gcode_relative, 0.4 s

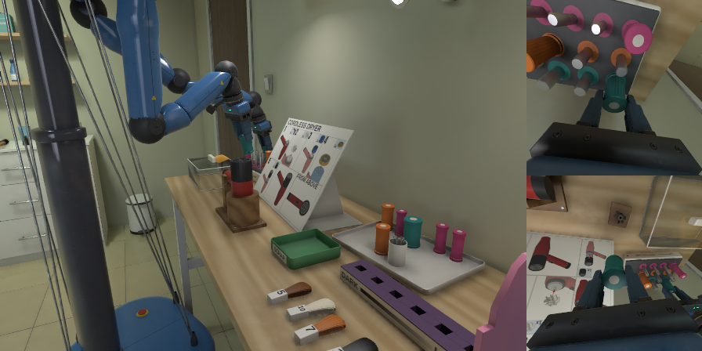R 405 -199 212, 29 1 -96, 9 100 4, 39. L 682 -15 111, 26 -7 -96, 27 96 0, 39. Base. Camera -322 -1091 377, 65 71 -26, 73 -68 -3

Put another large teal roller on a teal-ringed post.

T1 G91 G1 X0.0 Y0.0 Z0.0 A0.0 B0.0 C0.0 S35.9
T2 G91 G1 X0.0 Y0.0 Z0.0 A0.0 B0.0 C0.0 S54.1
